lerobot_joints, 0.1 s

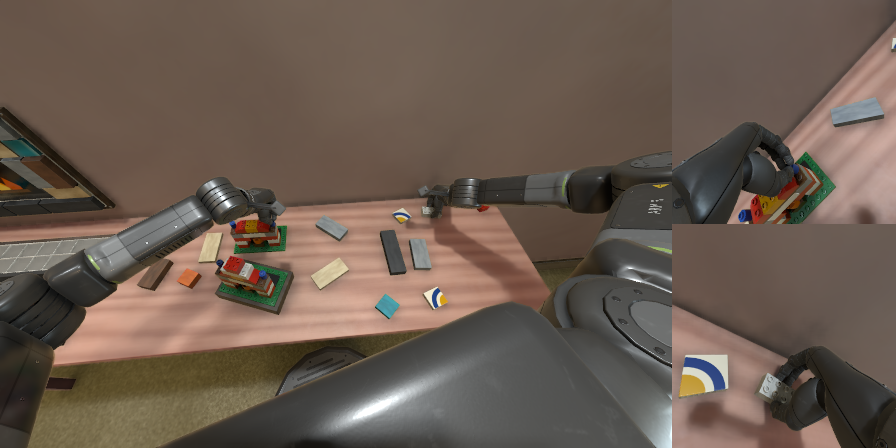R joints 75 72 -118 87 -149 32 -90, 439 -519 23, 0 0 -100, 88 -47 0, 26, tips 15 25 124, 24 66 125, 6 67 125, -10 43 56, -22 41 51. L joints 63 25 -80 93 41 -60 44, 510 8 122, 1 -1 -100, -87 49 -1, 0, tips 15 -40 123, 23 -54 124, 6 -56 124, -10 -40 65, -21 -39 59. Torso joints 382. Base. Head -20 54. Camera 61 -27 665, 55 -20 -81, -34 -94 0
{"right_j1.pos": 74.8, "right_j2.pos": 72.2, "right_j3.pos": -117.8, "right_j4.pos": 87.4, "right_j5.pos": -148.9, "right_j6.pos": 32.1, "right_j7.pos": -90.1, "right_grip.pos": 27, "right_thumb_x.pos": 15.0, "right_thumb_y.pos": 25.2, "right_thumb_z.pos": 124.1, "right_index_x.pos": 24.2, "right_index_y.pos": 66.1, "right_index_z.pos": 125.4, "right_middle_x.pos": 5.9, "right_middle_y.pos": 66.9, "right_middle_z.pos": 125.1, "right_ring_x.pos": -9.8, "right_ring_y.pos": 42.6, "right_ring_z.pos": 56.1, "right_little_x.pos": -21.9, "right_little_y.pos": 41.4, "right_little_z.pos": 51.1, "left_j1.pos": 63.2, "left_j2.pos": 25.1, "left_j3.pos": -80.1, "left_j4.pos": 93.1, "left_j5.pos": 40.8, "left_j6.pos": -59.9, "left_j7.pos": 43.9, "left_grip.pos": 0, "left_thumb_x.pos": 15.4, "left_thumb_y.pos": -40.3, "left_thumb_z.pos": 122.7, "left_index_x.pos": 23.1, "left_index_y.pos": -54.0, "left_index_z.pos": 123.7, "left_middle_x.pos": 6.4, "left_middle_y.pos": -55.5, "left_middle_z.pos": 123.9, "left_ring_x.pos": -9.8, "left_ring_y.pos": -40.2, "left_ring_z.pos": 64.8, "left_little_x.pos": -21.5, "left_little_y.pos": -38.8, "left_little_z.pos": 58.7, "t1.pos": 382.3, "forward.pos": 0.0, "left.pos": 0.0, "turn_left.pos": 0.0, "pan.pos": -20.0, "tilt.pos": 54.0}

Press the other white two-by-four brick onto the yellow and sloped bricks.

{"right_j1.pos": 74.8, "right_j2.pos": 72.1, "right_j3.pos": -117.8, "right_j4.pos": 87.2, "right_j5.pos": -148.7, "right_j6.pos": 32.1, "right_j7.pos": -90.2, "right_grip.pos": 12, "right_thumb_x.pos": 17.1, "right_thumb_y.pos": 46.2, "right_thumb_z.pos": 117.9, "right_index_x.pos": 22.6, "right_index_y.pos": 54.6, "right_index_z.pos": 122.3, "right_middle_x.pos": 5.9, "right_middle_y.pos": 57.8, "right_middle_z.pos": 121.3, "right_ring_x.pos": -9.9, "right_ring_y.pos": 42.0, "right_ring_z.pos": 56.1, "right_little_x.pos": -21.3, "right_little_y.pos": 41.0, "right_little_z.pos": 51.5, "left_j1.pos": 62.4, "left_j2.pos": 24.9, "left_j3.pos": -80.4, "left_j4.pos": 92.2, "left_j5.pos": 40.5, "left_j6.pos": -59.2, "left_j7.pos": 43.7, "left_grip.pos": 0, "left_thumb_x.pos": 15.5, "left_thumb_y.pos": -42.7, "left_thumb_z.pos": 122.3, "left_index_x.pos": 23.4, "left_index_y.pos": -53.3, "left_index_z.pos": 124.3, "left_middle_x.pos": 6.0, "left_middle_y.pos": -54.4, "left_middle_z.pos": 124.2, "left_ring_x.pos": -9.8, "left_ring_y.pos": -40.8, "left_ring_z.pos": 63.3, "left_little_x.pos": -21.4, "left_little_y.pos": -39.2, "left_little_z.pos": 57.7, "t1.pos": 382.1, "forward.pos": -0.1, "left.pos": -0.1, "turn_left.pos": 0.0, "pan.pos": -20.0, "tilt.pos": 54.0}
